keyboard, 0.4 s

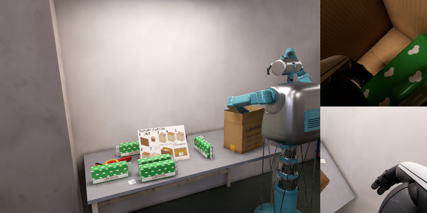R 1044 170 2018, -6 100 7, -66 -9 75, 78, tips 15 0 124, 21 93 125, 4 93 125. L 796 739 1923, 27 87 -42, 48 -50 -73, 54, tips 15 -13 124, 21 -81 125, 4 -82 125. Base. Camera 1607, -1 21 98, 100 5 0

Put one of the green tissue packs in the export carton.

L> thumb -2 29 5 index 1 -20 3 middle -1 -12 2
